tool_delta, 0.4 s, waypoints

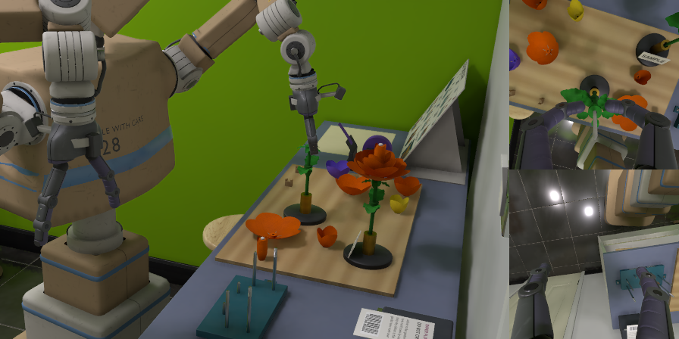R -238 416 850, 0 100 0, 50 0 87, 126, tips 0 -74 146, 0 74 147. L 150 480 1355, 21 98 -1, -1 -1 -100, 26, tips 0 23 130, 0 -20 131. Base. Camera 651, 1 36 93, 100 -4 0

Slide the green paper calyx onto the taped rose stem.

R500500500500500500500t500500500i500500500 L500500500500500500514t500506500i500492500 B500500500
